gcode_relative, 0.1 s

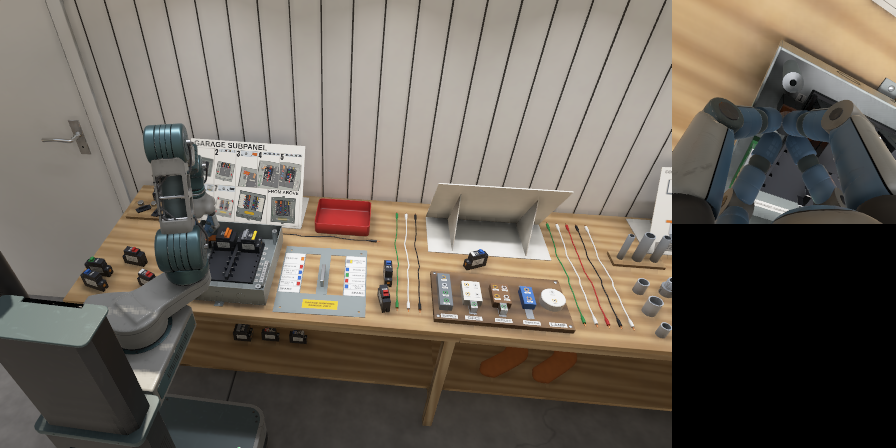R 517 2 879, 1 1 -100, -29 -96 -1, 13, tips 0 -16 157, 12 0 156, 0 16 157, -16 0 157. Base. Camera -621 -588 1939, 76 9 -65, 13 -99 1

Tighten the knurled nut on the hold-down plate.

G91 G1 X0.1 Y-0.1 Z0.3 A-0.1 B0.0 C-11.2 S13.2
M100 (index) 1.2 0.0 0.2
